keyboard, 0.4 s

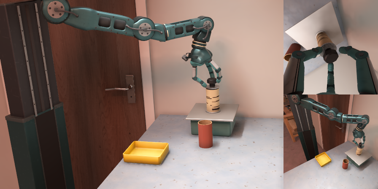R 261 465 1702, 37 92 8, 90 -38 20, 54, tips 0 -35 153, 30 17 152, -31 18 152. Base. Camera 1570, -2 28 96, 100 8 0

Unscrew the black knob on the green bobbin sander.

> d1 w1 i5 e50 j1 x1
